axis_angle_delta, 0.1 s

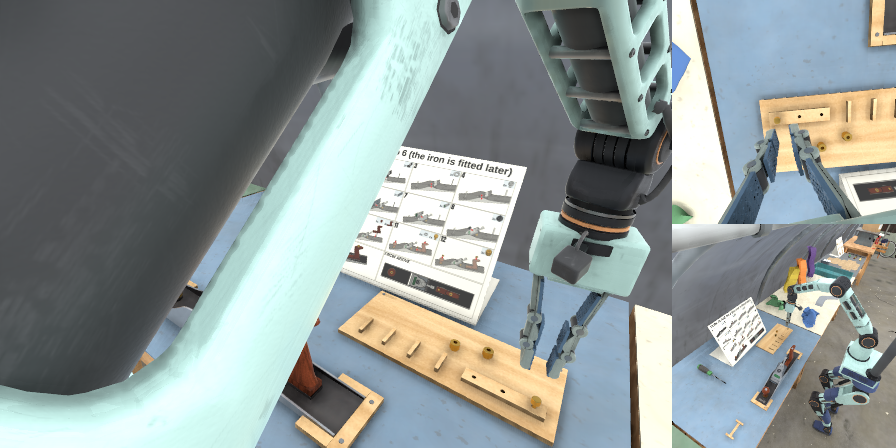R 588 -66 93, -1 1 -100, -17 99 2, 19. Base. Camera 136 -51 423, 75 53 -41, 59 -81 4

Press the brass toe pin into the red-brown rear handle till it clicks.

position: 0.4 -0.8 -0.3; rotation: -0.42 -0.91 -0.04 0.6
base: 0.0 0.0 0.0
